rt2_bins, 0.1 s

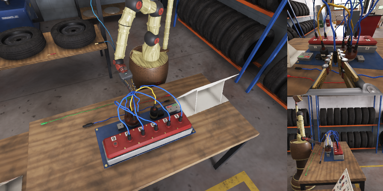R 379 -330 177, 93 4 -37, 3 -100 -1, 14. Base. Camera 1117 -653 1059, -58 31 -75, 46 89 1

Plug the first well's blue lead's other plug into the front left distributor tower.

0 139 122 135 128 114 120 255 128 128 128
